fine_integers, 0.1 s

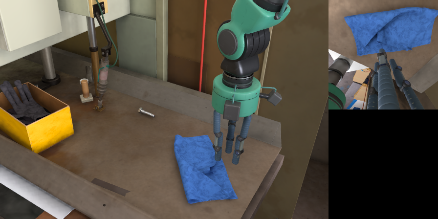R 242 -448 68, 0 0 -100, 53 -85 0, 33. Camera 527 153 610, -17 -82 -54, -98 21 0
24223,-44752,6803,-30178,-8600,-80,3290

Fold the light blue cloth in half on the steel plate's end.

23507,-50233,6733,-30220,-8604,-11,3290
